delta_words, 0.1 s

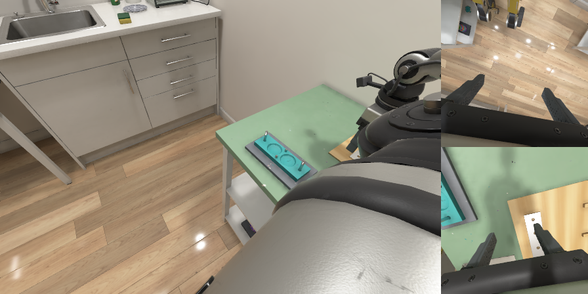R 381 389 362, -1 100 0, 84 0 55, 72. L -355 127 23, 0 100 0, -74 0 -67, 110. Base. Head -42 49. Camera 489, 0 75 66, 100 0 0

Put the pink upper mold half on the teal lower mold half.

R right 58 near 22 cw 1 L right 0 B500500500
